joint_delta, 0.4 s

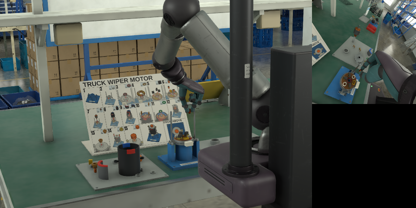R joints -52 41 -52 98 -11 52 108, 547 -6 194, 17 -3 -99, 0 -100 3, 0, tips 16 35 124, 17 55 126, 7 45 63, -11 43 56, -22 42 51. Torso joints 695. Base. Camera -1074 771 662, 90 -36 -24, -38 -93 -3

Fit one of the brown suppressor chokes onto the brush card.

R525578535521532418532500t500504499i499496498m500499504r500499503l501499503 B500500500
